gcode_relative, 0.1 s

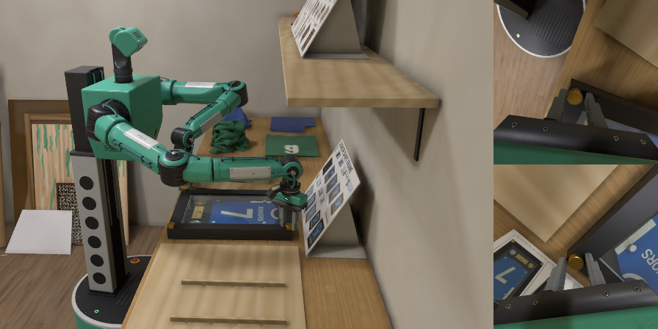R 779 -359 55, 0 0 -100, -90 44 0, 33. L 335 -125 57, 0 0 -100, 93 36 0, 33. Base. Camera 926 -1792 831, -19 91 -36, 98 20 -1

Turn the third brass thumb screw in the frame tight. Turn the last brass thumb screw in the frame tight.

T1 G91 G1 X0.0 Y0.0 Z0.0 A0.0 B0.0 C11.9 S32.8
T2 G91 G1 X0.0 Y0.0 Z0.0 A0.0 B0.0 C11.4 S32.7
